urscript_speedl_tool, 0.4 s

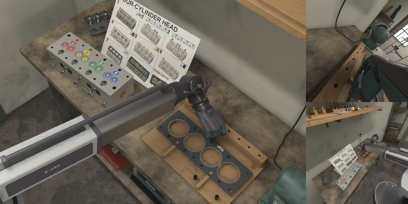R 221 1233 745, 0 100 1, 71 0 -70, 4, tips 18 31 104, 18 65 105, 6 36 86, -8 31 78, -18 32 70. Base. Camera 1274, 0 81 58, 100 0 0

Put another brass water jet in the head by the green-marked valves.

speedl(in_tool([0.000, 0.002, 0.008, 0.01, 0.00, 0.02]), a=5)
rq_move(243)
set_thumb([0.000, 0.000, 0.000])
set_index([0.000, 0.000, 0.000])
set_middle([0.000, 0.000, 0.000])
set_ring([0.000, 0.000, 0.000])
set_little([0.000, 0.000, 0.000])
set_base([0.000, 0.000, 0.000])
